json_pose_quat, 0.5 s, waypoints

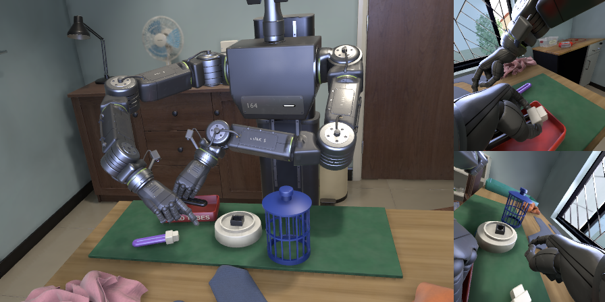R 574 -129 848, -18 24 -95, 48 87 13, 0, tips 27 65 80, 24 91 102, 4 34 53, -8 31 49, -18 31 46. L 462 -190 843, -2 -52 -85, -100 5 -1, 15, tips 13 -20 105, 12 -57 105, 5 -38 53, -9 -36 47, -18 -35 42. Camera 1291 283 1357, -86 -33 -39, -32 94 -9
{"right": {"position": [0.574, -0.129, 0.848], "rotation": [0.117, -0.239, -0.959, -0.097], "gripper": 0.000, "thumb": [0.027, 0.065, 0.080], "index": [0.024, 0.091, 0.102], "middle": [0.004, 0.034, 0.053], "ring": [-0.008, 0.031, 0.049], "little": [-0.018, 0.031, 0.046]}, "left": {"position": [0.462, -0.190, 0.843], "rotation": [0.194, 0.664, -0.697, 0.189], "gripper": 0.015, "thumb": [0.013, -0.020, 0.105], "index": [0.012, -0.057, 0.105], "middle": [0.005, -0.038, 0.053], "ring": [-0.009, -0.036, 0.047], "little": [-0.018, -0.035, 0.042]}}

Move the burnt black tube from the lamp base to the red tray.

{"right": {"position": [0.587, -0.181, 0.832], "rotation": [0.225, -0.526, -0.807, -0.144], "thumb": [0.027, 0.066, 0.079], "index": [0.024, 0.092, 0.101]}, "left": {"rotation": [0.193, 0.663, -0.698, 0.189], "gripper": 0.000, "thumb": [0.014, -0.037, 0.100], "index": [0.015, -0.042, 0.100], "ring": [-0.009, -0.035, 0.047]}}
